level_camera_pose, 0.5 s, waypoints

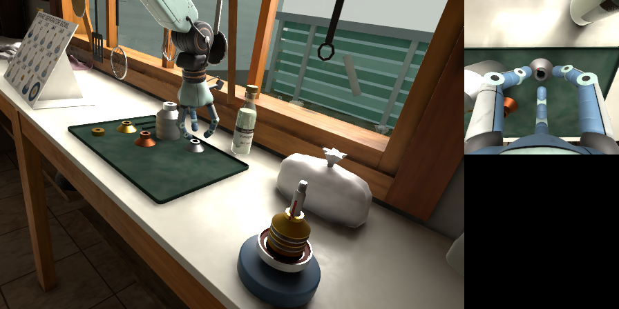R -53 294 763, 13 98 14, 31 9 -95, 39, tips 0 -27 146, 24 14 147, -23 14 146. Base. Camera 351, 7 41 91, 99 -16 0
R487574441513598514531509405039t500500500i500500500m500500500 B500500500

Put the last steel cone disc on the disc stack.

R486581441506600507532505405039
